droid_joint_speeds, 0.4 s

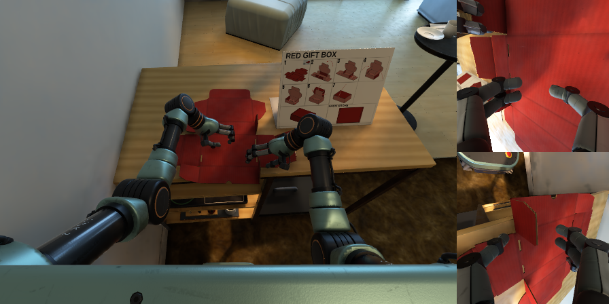R joints 14 0 91 34 -100 -81, 499 -112 882, 3 55 -83, 2 83 55, 76, tips 0 -48 145, 12 45 147, -12 45 146. L joints 35 -9 54 30 -86 -86, 591 6 870, -1 -61 -79, 0 79 -61, 40, tips 0 33 132, 12 -23 131, -12 -24 131. Torso joints 784. Base. Head 0 57. Camera 125 -3 1531, 54 0 -84, 0 -100 0

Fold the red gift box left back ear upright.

[0.45, -0.19, -0.38, -0.39, -0.09, 0.83, 0.42, 0.000, 0.003, 0.001, 0.000, 0.000, 0.000, 0.000, 0.000, 0.000, -0.16, 0.27, 0.49, -0.01, 0.00, -0.16, 0.75, 0.000, -0.024, -0.005, 0.000, 0.000, 0.000, 0.000, 0.000, 0.000, 0.001, 0.001, 0.000, 0.001, 0.00, 0.00]
